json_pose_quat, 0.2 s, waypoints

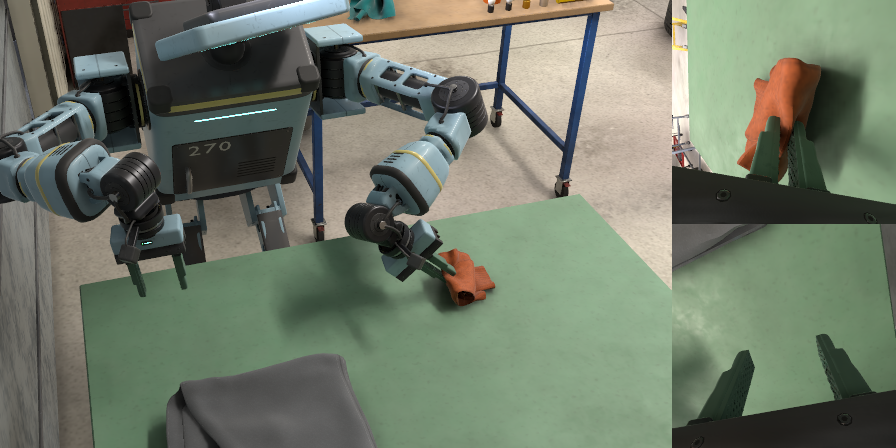R 573 -216 174, 2 11 -99, -15 -98 -11, 58. L 546 321 44, 11 74 -67, -9 -66 -74, 9. Base. Camera 1702 -267 1091, -77 24 -59, 30 95 0
{"right": {"position": [0.573, -0.216, 0.174], "rotation": [0.054, -0.996, 0.075, -0.007], "gripper": 0.058}, "left": {"position": [0.546, 0.321, 0.044], "rotation": [0.406, -0.911, 0.061, -0.031], "gripper": 0.009}, "base": [0.000, 0.000, 0.000]}

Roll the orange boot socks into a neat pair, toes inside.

{"left": {"position": [0.545, 0.320, 0.043], "rotation": [0.406, -0.910, 0.077, -0.038], "gripper": 0.007}}
